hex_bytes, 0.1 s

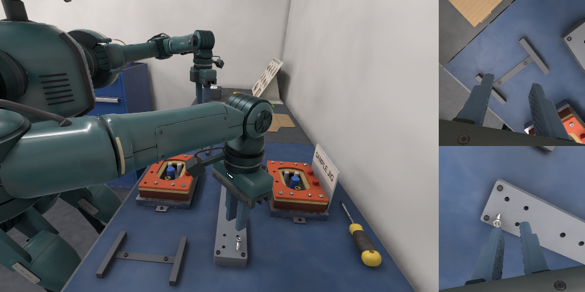R 46 317 340, -1 100 0, -57 -1 82, 20. L -53 225 841, 0 100 0, 54 0 -84, 42. Base. Camera 1202, 2 43 90, 100 -4 0

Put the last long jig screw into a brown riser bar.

8207BF8378157FC78BD228008008008008008009EE800800800
